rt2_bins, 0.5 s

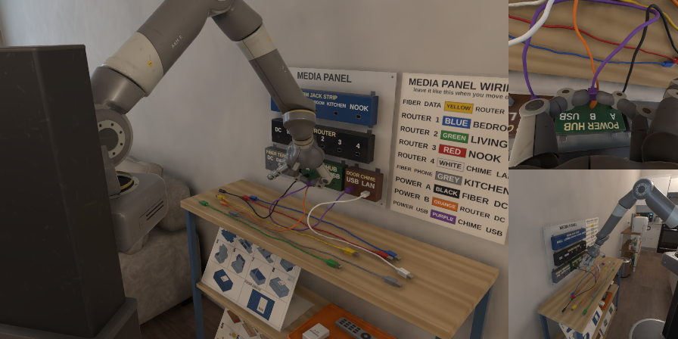R 619 -351 126, 45 -7 -89, 35 93 10, 10, tips 0 -18 158, 30 126 156, 0 15 160, -30 124 157. Base. Camera -561 -465 582, 92 23 -33, 23 -97 -3

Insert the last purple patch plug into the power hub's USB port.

0 137 92 120 128 127 116 255 128 128 128 128 128 128 128 128 128 128 128 128 128 128 128
